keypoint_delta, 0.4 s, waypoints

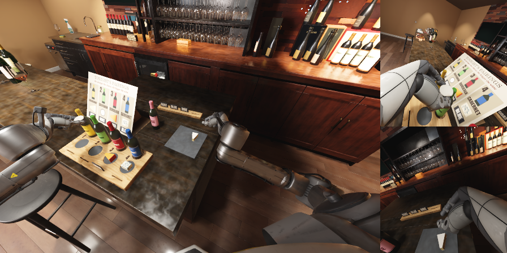R 79 463 522, -65 57 49, 61 0 80, 3, tips 16 36 134, 17 65 136, 7 47 80, -11 44 71. L -470 390 444, 37 59 72, 89 0 -46, 17, tips 15 -27 134, 16 -74 135, 7 -47 77, -11 -44 68. Base. Head -18 44. Camera 634, 0 69 72, 100 0 0

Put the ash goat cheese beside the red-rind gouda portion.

R500501500498499497503499504t500500500i500500500m500500500r500500499 L473645498493500504500500499t500498500i500501500m500500500r500500500
